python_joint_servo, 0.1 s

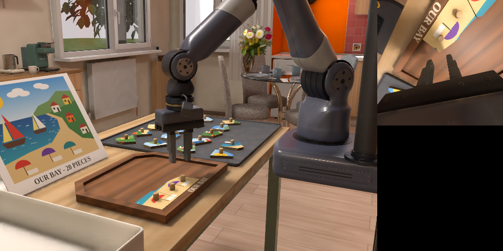R joints -50 40 91 0 49 83, 347 341 70, 0 0 -100, 55 83 0, 30. Torso joints 505. Base. Camera -79 1138 376, 44 -87 -24, -89 -45 0
arm.servo_j([-0.866, 0.701, 1.590, 0.008, 0.849, 1.449])
arm.gripper.move(0.030)
torso.move(0.505)
base.move(0.000, 0.000, 0.000)

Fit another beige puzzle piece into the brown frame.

arm.servo_j([-0.729, 0.684, 1.620, -0.001, 0.840, 1.149])
